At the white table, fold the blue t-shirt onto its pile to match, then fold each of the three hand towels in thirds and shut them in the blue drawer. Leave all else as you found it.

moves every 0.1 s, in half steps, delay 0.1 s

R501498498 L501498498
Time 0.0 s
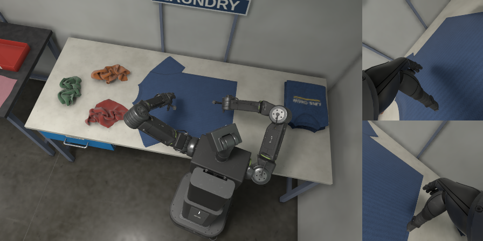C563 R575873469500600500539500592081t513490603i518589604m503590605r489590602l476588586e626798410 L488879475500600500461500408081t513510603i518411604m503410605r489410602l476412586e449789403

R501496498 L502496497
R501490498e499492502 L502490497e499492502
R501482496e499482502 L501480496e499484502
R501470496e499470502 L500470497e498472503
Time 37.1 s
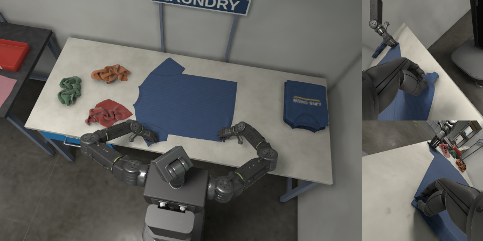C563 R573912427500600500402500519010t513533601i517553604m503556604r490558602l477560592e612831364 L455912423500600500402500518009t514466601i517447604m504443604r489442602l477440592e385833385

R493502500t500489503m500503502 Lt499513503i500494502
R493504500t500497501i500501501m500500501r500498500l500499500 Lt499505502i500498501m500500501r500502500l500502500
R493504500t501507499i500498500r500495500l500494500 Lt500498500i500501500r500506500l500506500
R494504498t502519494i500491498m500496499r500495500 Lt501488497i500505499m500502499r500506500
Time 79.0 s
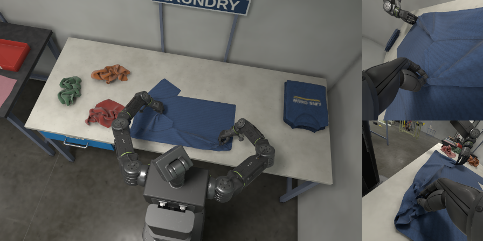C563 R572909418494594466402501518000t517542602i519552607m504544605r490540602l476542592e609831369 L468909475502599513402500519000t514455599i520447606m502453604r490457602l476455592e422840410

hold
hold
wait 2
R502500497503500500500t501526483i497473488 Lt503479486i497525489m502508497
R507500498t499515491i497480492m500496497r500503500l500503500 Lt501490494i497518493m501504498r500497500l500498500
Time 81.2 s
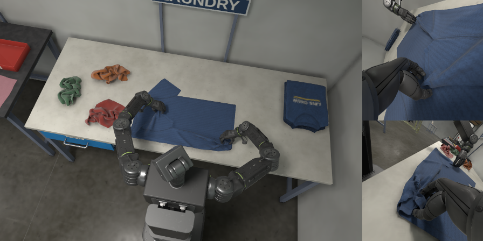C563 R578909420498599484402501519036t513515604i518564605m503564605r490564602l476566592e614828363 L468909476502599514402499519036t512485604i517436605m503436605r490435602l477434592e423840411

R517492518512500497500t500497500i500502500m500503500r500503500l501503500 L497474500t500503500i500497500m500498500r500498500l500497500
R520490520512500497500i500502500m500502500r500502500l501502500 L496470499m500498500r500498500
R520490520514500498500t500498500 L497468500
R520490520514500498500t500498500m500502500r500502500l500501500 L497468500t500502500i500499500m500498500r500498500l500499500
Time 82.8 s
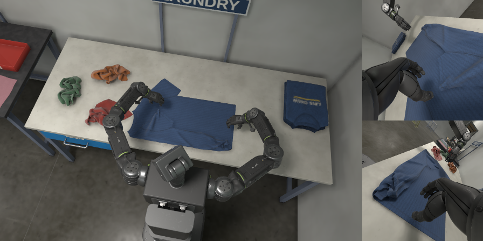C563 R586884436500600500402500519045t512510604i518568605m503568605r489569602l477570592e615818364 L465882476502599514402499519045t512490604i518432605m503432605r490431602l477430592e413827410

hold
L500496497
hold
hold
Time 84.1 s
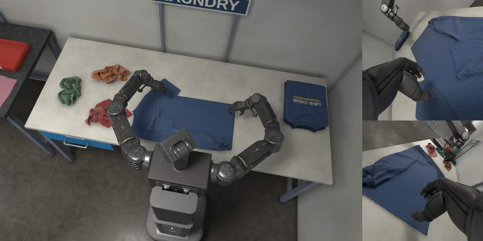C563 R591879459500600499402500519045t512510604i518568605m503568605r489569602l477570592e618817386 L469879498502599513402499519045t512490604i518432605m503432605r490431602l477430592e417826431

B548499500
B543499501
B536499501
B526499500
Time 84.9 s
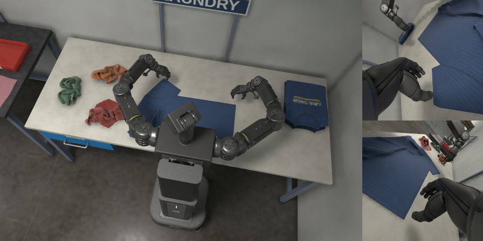C563 R597880486500600499402500519045t512510604i518568605m503568605r489569602l477570592e625817412 L474879525502599513402499519045t512490604i518432605m503432605r490431602l477430592e421826458

hold
hold
hold
hold
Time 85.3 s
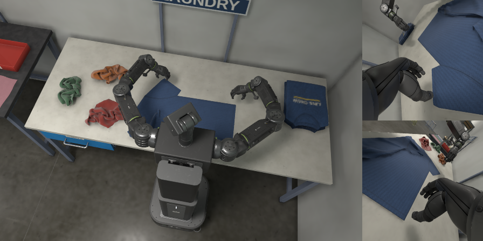C563 R596879486500600500402500518045t512510604i518568605m503568605r489569602l477570592e624817413 L474879524502599513402499519045t512490604i518432605m503432605r490431602l477430592e422826458

hold
R498504496500516500500 L499504502498484499500m500501500
R496512499500532500500t500501500i500499500r500499500 L501512508497468498500t501498500i500501500r500501500
R494518498500544500500m500499500 L502518514497456498500t500499500
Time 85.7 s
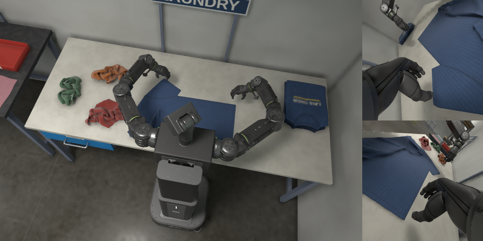C563 R596879486500600500402500520045t512510604i518568605m503568605r489569602l477570592e624817413 L474879524502599514402500517045t512490604i518432605m503432605r490431602l477430592e422826458

R494520498500550500500m500500501l500499500 L502520514497450498500t500499500l500501500
R495520496502552501500t500505500i500498500m500499500 L503518512497450498500
R492518497502552501500t500501500i499500500r500499500 L502518514498448496500t500499500r500501500
R492518497502552501500i500499500e512490481 L502520514498448496500m500501500
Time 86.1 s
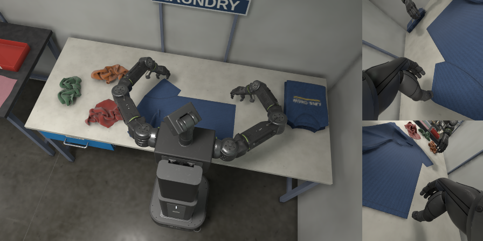C563 R596883486501600499410501544043t513512604i518567605m503568606r489568602l477569592e627817408 L474883527500599511400501492043t512489604i518433605m503433605r490432602l477431592e419827456

R494518498502550501500t500499500r500499500l500499500e509484484 L502520514498448496500r500501500l500501500e494496498
R494518498502550501500m500499500 L502520514496450495500t500495500i500503500m500502500
R494518498500550500500m501500500r500499500 L501518516496450495500t500499500i500501500m500501500r500501500
R494520498500552500500t500505500i500498500m500499500 L501518516497450498500i500501500
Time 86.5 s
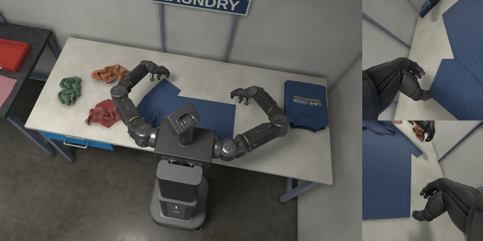C563 R595886486500600500429500570041t512513604i518566605m503567605r490567602l477568592e629815404 L475887530499600509408502461039t513486604i517435605m503434605r490433602l477432592e418827455

R494520498500552500500t500501500i500499500m500498500r500499500l500499500 L502518514497450498500t500501500m500501500r500501500l500501500
R492520497502552501500t500506500i500497500e500490500 L502520514497448498500
R492518497502552501500t500499500i500499500r500499500e501504498 L502520514498448496500i500501500r500501500
R492518497500552500500e501516498 L502518514498448496500t500499500e516488512
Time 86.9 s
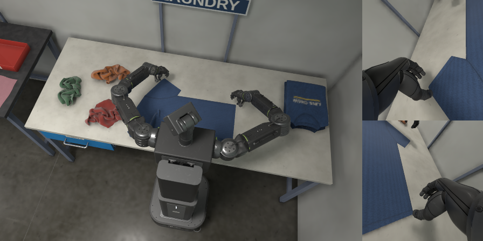C563 R594890486500600499452501587035t513516604i518564605m504565605r490566602l477567592e629812404 L475890532498600506423502436039t512486604i517435605m503435605r490434602l477433592e418826456

R494518498500552500500t500498500m500499500r500499500l500499500e499518504 L502518514498450496500t500499500r500501500
R494520498501552498500 L502518514497450498500i500501500m500501500l500501500
R493520500503552500500m499500500r500499500l500499500 L501520516497448498500r500501500
R494518501503552500500m500499500 L501518516497448498500t500499500
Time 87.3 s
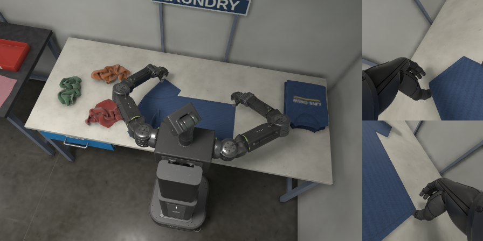C563 R593893485500600499474501597037t512515604i518564605m504564605r490565602l477566592e629815404 L475893535498600504441502420038t513486604i517436605m503435605r490435602l477433592e420825457

R494518501503552500500t500501500m500500501r500499500l500499500 L501518516497448498500r500501500
R496520499503552500500t500506500i500497500m500499500 L501518516497448498500i500501500m500501500l500501500
R494518498503550500500t500501500i500499500 L502518514498450496500
R496514499502536501500 L501512508500464497500
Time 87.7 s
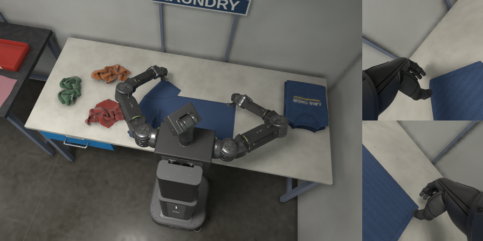C563 R592896486500600500503500600035t512516605i518563605m503564606r490564602l477566592e629819405 L475896537499600501466501406036t513485604i517436605m503436605r490436602l477434592e424826459

R496506499500522500500i500501500 L500508503
R498502499500508500500 L500502500500492500500
hold
L500498497
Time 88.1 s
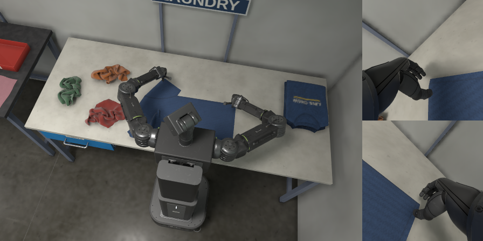C563 R592898486500600500519500598035t512516604i518563605m503563605r490564602l477565592e627822407 L475898539500600500481500402035t513485604i517437605m503437605r490436602l477434592e427827460

R500498497
R502510497 L498510499e510500503
R508530499 L497530498
R514552498 L497550498
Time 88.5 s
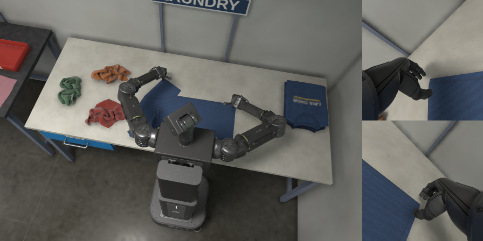C563 R592899486500600500519500598035t512516604i518563605m503563605r490564602l477565592e627822406 L475899539500600500481500402035t513485604i517437605m503437605r490436602l477434592e427827460

R520564500 L497564498
R516558499 L497560498
R511542498 L498542496
R504526498 L498524496
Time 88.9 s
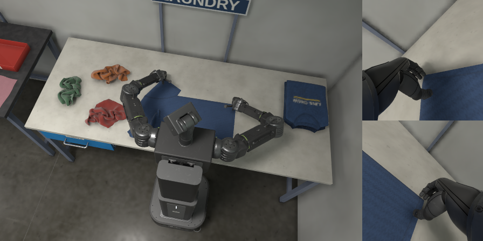C563 R595908486500600500519500598035t512516604i518563605m503563605r490564602l477565592e626826407 L475908539500600500481500402035t513485604i517437605m503437605r490436602l477434592e430831460

R501516498 L498514496
R498512499 L500512497
R498510499 L498512499
R498508499 L501510498
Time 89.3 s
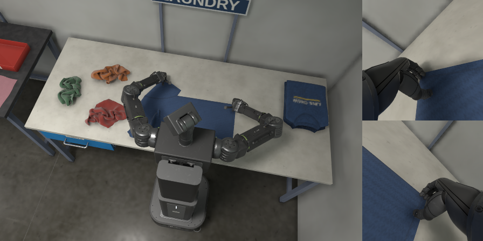C563 R595911486500600500519500598035t512516604i518563605m503563605r490564602l477565592e626828408 L475911539500600500481500402035t513485604i517437605m503437605r490436602l477434592e431834460

hold
L500504497
hold
hold
R500504497t501504500i500498500m500499500r500495500l500495500 L498504496t501496500i500502500m500501500r500505500l500504500
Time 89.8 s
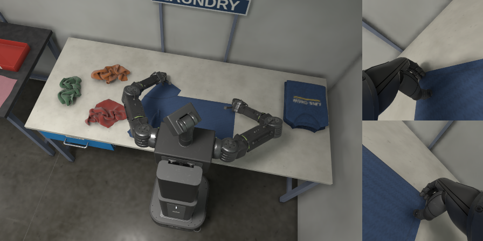C563 R595912486500600500519500598035t512516604i518563605m503563605r490564602l477565592e625828408 L475912539500600501481501402035t512485604i517437605m503437605r490436602l477434592e432834460

R499504494t501513498i500494499m500497499r500494500l500494500 L498504493t501488498i500506499m500503499r500507500l500507500
R500502493t502521495i500490498m500495499 L499504492t502480496i500511498m500506499
R500502493t502521494i499489498m500494499r500496500l500497500 L499504492t502478494i500512497m500507498r500504500l500505500
R499502492t502515495i499491498m500494499r500496500l500496500 L499502492t501484495i500510498m500507499r500504500l500504500
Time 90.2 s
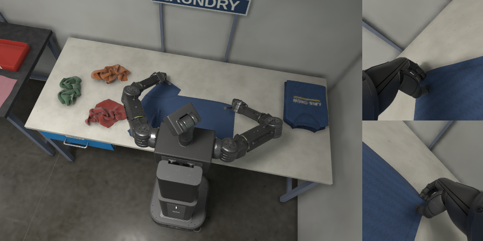C563 R595912486500600500519500598014t513531602i518555604m503559604r490558602l477560592e625829408 L475912538500600501481501402015t514471602i517445604m503442604r490443602l477441592e431834460

Ri500493499m500495500r500496500l500496500 L497500490t501491497i500507499m500506500r500505500l500505500
R497500490t500506499i500494499m500495500r500496500l500495500 L497500490t500494498i500506499m500504500r500505500l500505500
R497500490t500506498r500496500 L497500490t500493498i500506499m500504500r500505500l500504499
R499500492t500507497i500493498m501496499r500496500l500496500 L497500490t501492497i500507498m500504499r500504500l500504499
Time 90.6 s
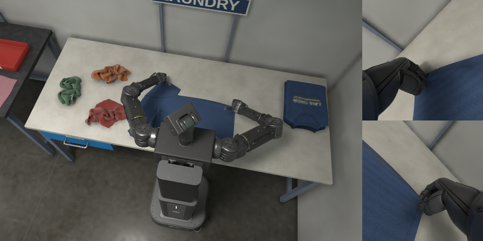C563 R595912485500600500519500598001t514538600i517551604m503552604r490553602l477554592e626829407 L475912537500600501481501402001t514463600i518451603m503448604r490448602l477447592e430834460

R499500492t501508497i500492498m501496500r500496500l500497500 L497500490r500503500l500503500
R499500492e499494504 L497502490t501491496i499509497m501504499r500503500l500503500
R499500492i499491497m500496499r500498500l500498500 L497502490
R499502492t500510496i499490497m500496499r500498500l500498500 Lt500490496
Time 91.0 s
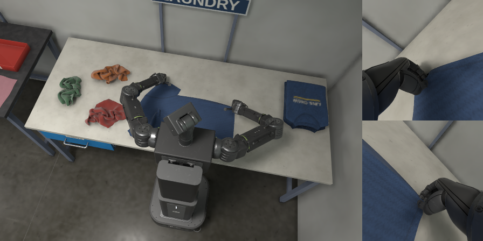C563 R595912484500600500519500598000t515538601i518551604m504551604r490549602l477551592e626829407 L474912536500600501481501402000t514463601i517451604m504452603r490453602l477451592e429834459

R498502493l500498500 L499502492t501490496i500510497r500501500l500501500
R498502493m500496499 L499502492m500503499r500501500
R498502493t501511495i500489496m500495498r500499500l500498500 L499502492t501489496r500502500l500502500
Rr500499500 Li499511496m500504499
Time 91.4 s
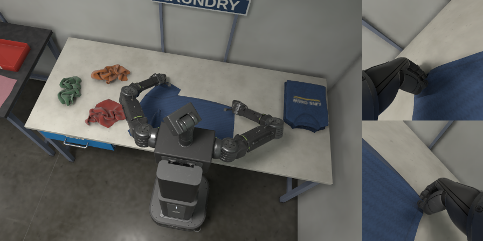C563 R594912483500600500519500598000t514538601i517551605m504550604r490547602l477549592e626828407 L474912535500600501481501402000t514463601i518451604m504452603r490454602l476452592e428834459

Lt501488495
Rr500499500 Lr500501500l500501500
R500502497 Lt501488494i499512496
Lr500501500
Li500512496m500504499
Lt501487494l500501500
Li500512496r500501500
R500498497 L498496496i499512496
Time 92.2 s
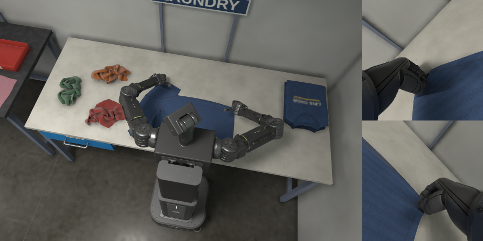C563 R594912482500600500519500598000t514538601i517551605m504550604r490546602l477547592e627828406 L474912535500600501481501402000t514463602i518451605m504454604r490456602l476455592e428834459

R499490494 L498486493t501486494m500504499
R499482494 L497468490i499512495r500501500l501501500
R498476493 L498448489497502500500t501485493i499513495e483464502
R498474493 L498434486497504500500m500504498r500501500l500502500
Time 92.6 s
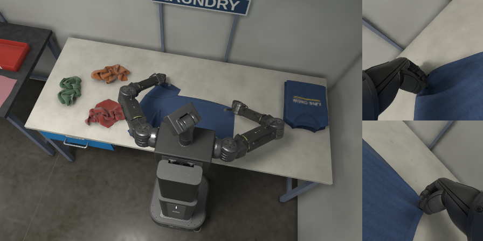C563 R594911482500600500519500598000t514538601i517551605m504550604r490546602l477547592e627827406 L474909534500600500481500402000t514463602i517451605m503455604r490457602l477456592e427833459

R499476492 L498432483496504502500
R499478492 L496436479496506502500
R497482490 L496442475r500501500
R497482490 L496444469496506499500
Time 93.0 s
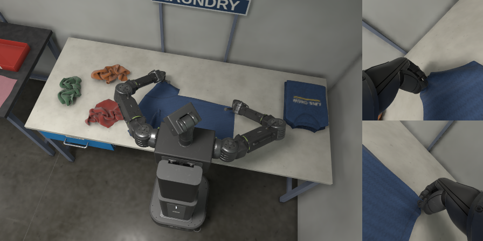C563 R594907481500600500519500598000t514538601i517551605m504549604r490546602l477547592e628826404 L474899532499600499479499402000t513463602i517451605m503455604r490458602l477457592e422826458

R497482488 L495446464494504501500
R498482486 L493446460494504501500
R496484485 L492450454496504502500
R495486484 L491452448496506502500
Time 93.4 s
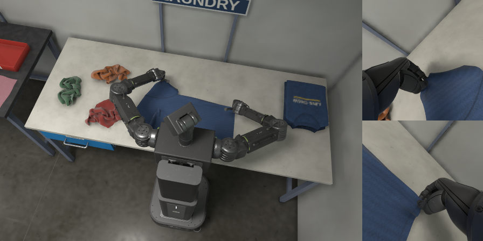C563 R594904479500600500519500598000t514538601i517551605m504549604r490546602l477547592e629825402 L473891527499600497477496403000t513463602i517451605m503456604r490459602l477457592e417822456

R496486482 L492456444
R496488479 L490460440494506501500e464476475
R496488479 L489464437e465474476
R494490478 L489468434494504501500e466476475
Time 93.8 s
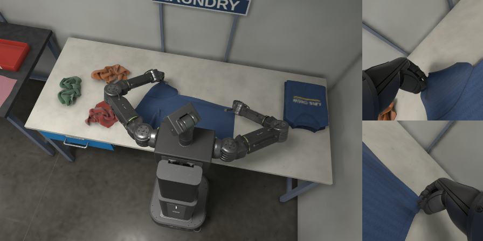C563 R593902477500600500519500598000t514538601i517551605m504549604r490546602l477547592e630824400 L472884518498600495474494404000t513463602i517451605m503456604r490459602l477457592e410818452

R494492475 L490472430494504501500e464486471
R495490476 L488476426494506501500e463488470
R495492474 L489480424e462492467
R495494474 L487486423496506502500
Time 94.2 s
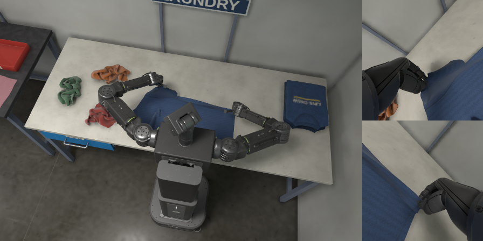C563 R592901473500600500519500598000t514538601i517551605m504549604r490546602l477547592e631823397 L470879506497600493471492405000t513463602i517451605m503456604r490459602l477457592e403814445

R495496474 L487490423496506502500
R495498474 L487494420494506501500
R494500475 L487498420494504501500
R492500474 L487504420494504501500
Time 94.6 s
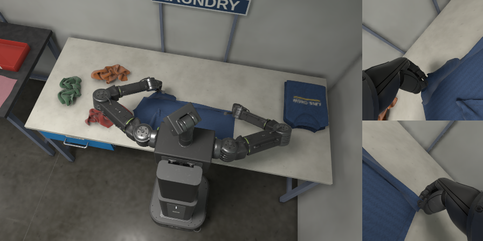C563 R592901469500600500519500598000t514538601i517551605m504549604r490546602l477547592e632823395 L468878495496600491469490406000t514463602i517451605m503456604r490459602l477457592e398814441

R495500474 L487508423496504502500
R495502474 L487512423496504502500
R495504474 L489516424494504501500
R495506476 L488522426494506501500
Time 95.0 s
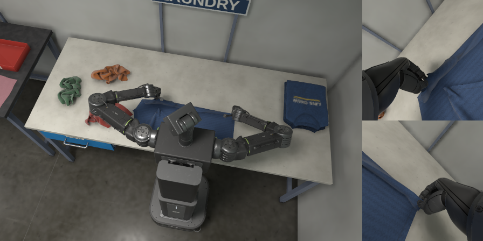C563 R591901465500600500519500598000t514538601i517551605m504549604r490546602l477547592e633823393 L466879483495599489467488406000t514463602i517451605m503456604r490459602l477457592e394815435

R495506476 L488526429494506501500
R494508478 L489530432496506502500
R494508478 L491534436496504502500
R496510479 L491538438496504502500
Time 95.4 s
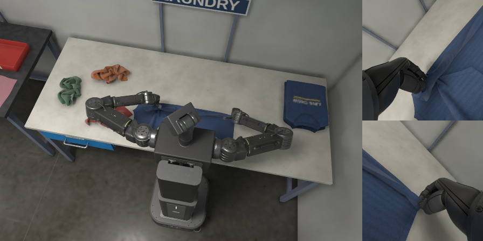C563 R590902462500600500519500598000t514538601i517551605m504549604r490546602l477547592e633824391 L465883472494599487464486408000t514463602i517451605m503456604r490459602l477457592e390817429

R497510480 L492540444496504502500
R496512482 L491544448494504501500
R498514483 L491546451494506501500
R496514485 L492550457e496508495
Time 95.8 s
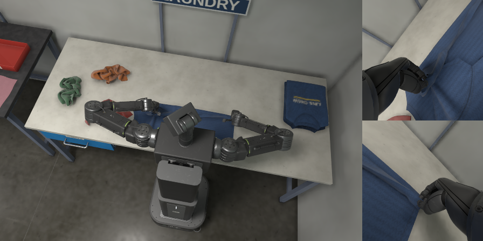C563 R589904459500600500519500598000t514538601i517551605m504549604r490546602l477547592e634825389 L463890463493599485462484409000t514463602i517451605m503456604r490459602l477457592e388819426

R498514486e499502502 L494552461497506500500
R497516488e498502506 L497554468496506502500
R497516490 L498556473
R498516493 L497558480496504502500
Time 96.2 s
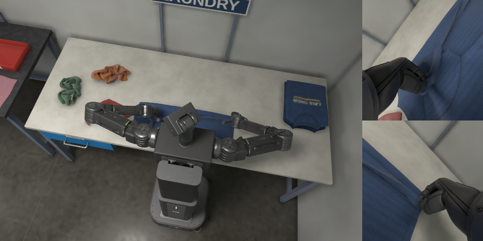C563 R589907457500600500519500598000t514538601i517551605m504549604r490546602l477547592e634826389 L462900457492598483459481411000t514463602i517451605m503456604r490459602l477457592e389822426

R499516494 L498558486497504500500
R499512494 L498548489497504500500
R500508497 L498530493
hold
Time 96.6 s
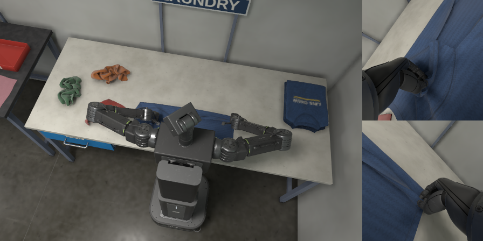C563 R589909456500600500519500598000t514538601i517551605m504549604r490546602l477547592e633826390 L462908455491598481457479412000t514463602i517451605m503456604r490459602l477457592e390825428

hold
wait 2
R499500494497500500500 L499500492500502500500
R497500490492500501500 L498500486500504500500
R498502486489500502500 L497500480500506500500
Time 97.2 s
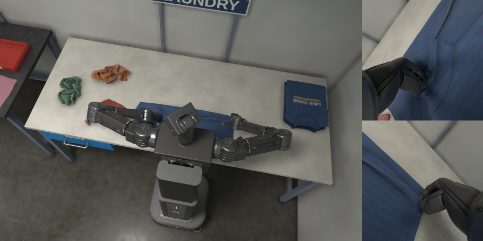C563 R589909456500600500519500598000t514538601i517551605m504549604r490546602l477547592e633827390 L462908455491598481457479412000t514463602i517451605m503456604r490459602l477457592e390825428

R496502485489500502500 L496500479500506500500
R498502486490500503500 L496502482t501490496i500510496m500501499r500498500l500498500
R497500488492500501500 L495502486499504502500t500501500i501503499m500497501r500493500l500494500
R498500489t500506498i500492498m500498500r500502500l500502500 L496500489t499510502i501497500m500492501r500490500l500490500
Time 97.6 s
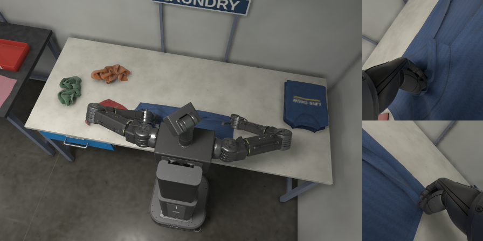C563 R588910454499600494519506598000t514538601i517551605m504549604r490546602l477547592e633826390 L462908452491598482455479413000t514463602i517451605m503456604r490459602l477457591e389825427

R497500490494500501500t499495502i500498500m500502501r500506500l500506500 L496500489497504500500t499509502i501498500m500494501r500493500l500494500
R499500492t498485503i500505500m500507501r500507500l500510500 L496500489t499513502i500492500m500491501r500491500l500491500
R499498492494500501500t498488503i500503500m500504501l500505500 L496500489497502500500t500505501i500497500m500497501r500497500l500496500
R499498492494500501500t499484502i500508501m500507501r500508500l500507500 L496500489498502503500t500507500i500492500m500494500r500493500l500492500
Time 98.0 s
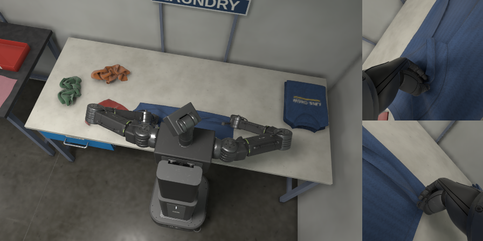C563 R588910453498600491519509598006t514533603i517551605m504552605r490551602l477553592e633826390 L461909450490598481453478414013t513473604i518448605m503448605r490448602l477447592e389825426

R499500492494500501500t500495500i500502500m500502500r500504500l500502500 L496498489498502503500t500501500i500497500m500498500r500498500l500498500
R499500492496500502500t500493500i500507500m500508500r500508500l500507500 L496498492t500506500i500491500m500493500r500493500l500493500
R497500490496500502500t500494500i500507500m500509499r500507500l500507500 L496500489497504500500t500507500i500490500m500493500r500493500l500493500
R496500482496500502500t500495500m500509499 L495500484496504502500t500506500i500491500
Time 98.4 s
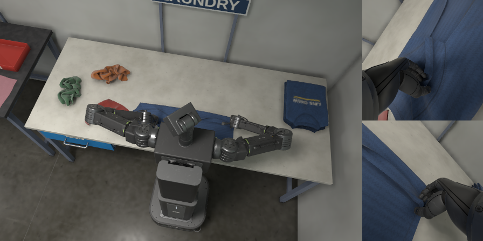C563 R588910452498599488519513597027t512519604i517559605m503559605r490560602l477561592e634825390 L460908449488597480452477415027t513480605i518439605m503441605r490441602l476439592e388824425

R495500476m500507500 L495500476495506504500i500494500
R494500471497500500500i500502500 L494500471492508504500
R494500468497500500500 L495500466491508506500
R494500465m500500501 L494500465491508506500i500501500
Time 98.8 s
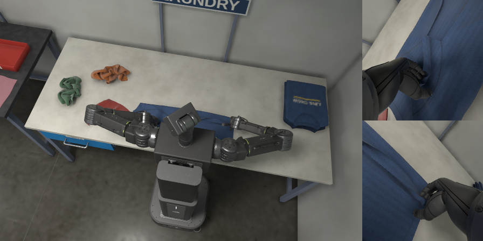C563 R587910449497599486519514597037t512516604i517564605m503567605r490563602l477565592e634825388 L459908446487597478450474417037t513484605i517432605m503436605r490437602l476435592e388824424

R492500464497500500500i501499500m500499501 L494500465491508506500i500502500
R492500464497500500500m500498500 L494502465491508506500i500503500m501500500
R494500465i500498500m500498500 L494502465491508506500i501503500
R494502465497500500500m500498500 L494502465490508507500i501503500
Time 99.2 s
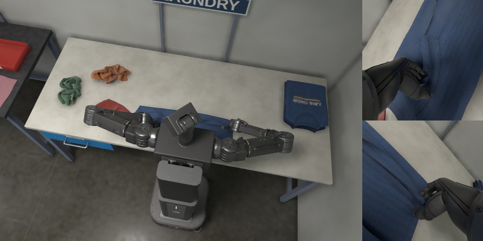C563 R586910444497599485519515597037t512516604i518564605m504566605r490564602l477565592e635825385 L459908441483595474448469421037t513485605i517433605m503437605r490437602l476435592e387824423

R494498468497500500500m500498500 L491500468491508508500i501503500
R491488478497494500500 L488490483494514505500i500503500
R489474492497488500500m499498501 L480478500496522502500
R488462503497482500500 L474468515499528502500m499500500
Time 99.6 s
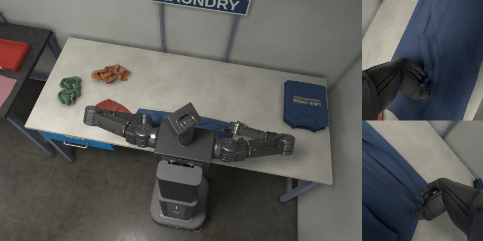C563 R585909439497599484518516597035t512516604i518563605m504564605r490564602l477565592e635825382 L457908436478593471445464425035t513485605i518436605m504437605r490437602l476435592e387824422

R487456508500480500500m500499500 L473464522500530500500
R487454510500478500500m501500499e502480497 L472462524500532500500
R486454512502478501500e502476501 L472462524500532500500i500499500
R476450519504474501500m500501500e501478508 L466458525502534497500
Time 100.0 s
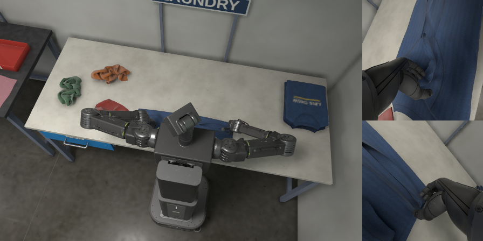C563 R583903439499599483508517598034t512516604i518563605m503562605r490564602l477565592e636823381 L453903439474593474434463435035t513485605i518438605m503437605r490437602l476435592e384821416

R462448527507468500500 L460458523503534492500
R449444535510464503500 L456456522506536489500
R446442539512462504500 L452456521505536486500
R443442540512464504500 L453454523506538485500
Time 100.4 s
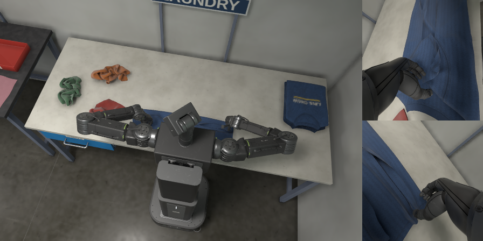C563 R577894444501599486489514599035t512516604i518563605m503563605r490564602l477565592e635819385 L446895444472594481420467450035t513485605i518437605m503437605r490437602l476435592e381817404

R446442539513462502500 L453456523506538485500
R446444539513462502500 L453456523508538486500
R446444539512462504500 L452456521507538488500
R446442539512462504500 L452454521507538488500
